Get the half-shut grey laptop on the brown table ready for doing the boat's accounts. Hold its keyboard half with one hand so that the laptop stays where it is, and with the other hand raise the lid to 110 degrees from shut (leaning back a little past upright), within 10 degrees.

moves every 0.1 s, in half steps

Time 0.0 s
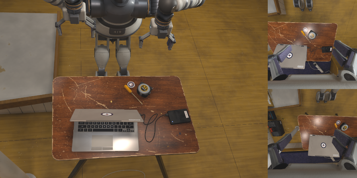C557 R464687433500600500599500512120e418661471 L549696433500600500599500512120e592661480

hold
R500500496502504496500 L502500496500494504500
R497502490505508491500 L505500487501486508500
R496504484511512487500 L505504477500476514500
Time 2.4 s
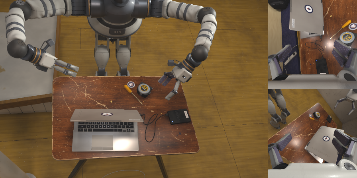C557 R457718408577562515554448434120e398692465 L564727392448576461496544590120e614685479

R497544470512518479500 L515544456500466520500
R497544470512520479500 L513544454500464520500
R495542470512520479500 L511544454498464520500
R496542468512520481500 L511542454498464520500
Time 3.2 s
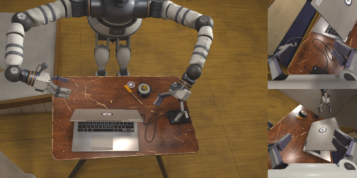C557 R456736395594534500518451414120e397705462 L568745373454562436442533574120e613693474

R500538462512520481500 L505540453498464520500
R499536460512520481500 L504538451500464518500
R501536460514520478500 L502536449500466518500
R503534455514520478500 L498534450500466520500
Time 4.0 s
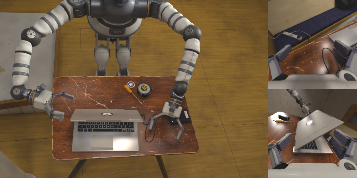C557 R457749377597508478481468407120e406720453 L568760353474551418407510536120e597699460

R504516467509514487500 L494514464499478512500
R504508479505508491500 L496506480499486506500
L497502492500494502500
hold
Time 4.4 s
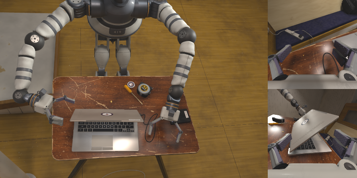C557 R458751373596504473475473407120e409724451 L567761349479550416404506528120e591700456

hold
R500502498 L494502499
R505510487500502500500 L477508489
R512518479 L455516479
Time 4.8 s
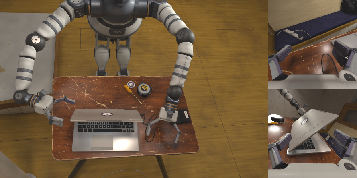C557 R458752372596504473475473407120e410725450 L564762348479551416404506528120e589701455

R524518479502502500500 L443520476
R535508488502502500500 L439520479
R542504497 L440522485
R540502499500502502500 L445526490
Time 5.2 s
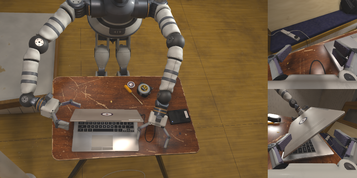C557 R465754369596504472474474407120e414726448 L552767344479551416404506528120e578705451

R536502500500502502500 L465528496
R532498500500502500500 L488530499
R526500501 L500528500
R518500502 L502528500
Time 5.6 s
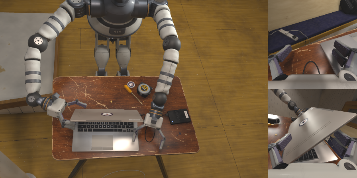C557 R472754370596504471473473407120e413725448 L549770343478550416404505528120e574710450

L502528500
hold
hold
hold
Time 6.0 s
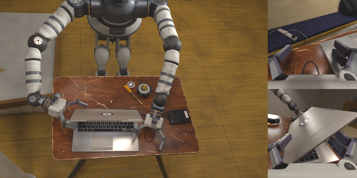C557 R472754370596504471473474407120e413725448 L549770343477549416404502528120e575711450

hold
hold
R501500494
R501498494
hold
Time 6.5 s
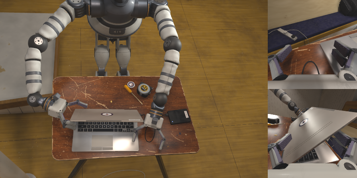C557 R472754370596504471473474407120e414725448 L549770343477549416404502528120e575711450

hold
hold
R500502496488500503500 L502526500
R498504498477500507500 L502530500
R496504498471498509500 L502532500
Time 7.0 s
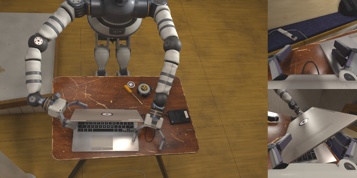C557 R472754370596504471474466410120e413725448 L549771343476549416404502528120e575712450

R496504496471498509500 L504534500
R498500496471498509500 L504534500501502488500
R498496502471498507500
R497488508466496504500
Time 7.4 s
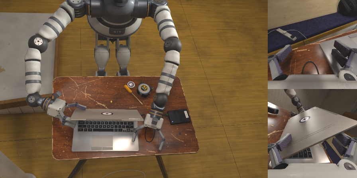C557 R471754370596503471477449417120e413726449 L548771343475549416404501529120e576713450

R495486513460492505500
R494486517454492505500
R494486519453492507500
R494486519453492507500
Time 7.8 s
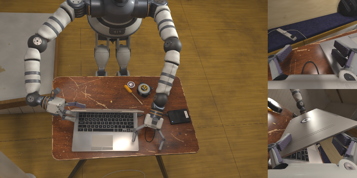C557 R471751375597496477481434428120e412727450 L548771343475549416404501528120e576713450

R494488521453492507500e487504510
R494488521451494510500e483502512
R494490521453494509500
R494492521453494509500
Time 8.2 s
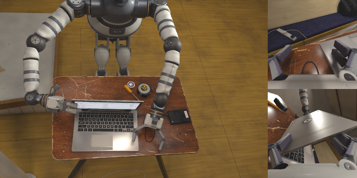C557 R470749380598493484485419444120e410728451 L548771343475549416404501529120e576713450

R493494523453496509500
R493496523451496512500
R492496521453498511500
R492498521453498511500
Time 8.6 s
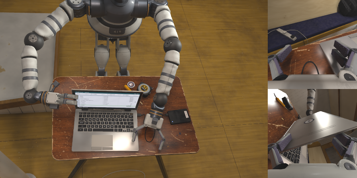C557 R469748386599493490490407464120e407728454 L548771343475549416404501529120e576713450

R492500521453498511500
R492502521453500511500
R492502521453502511500
R492504519453502511500
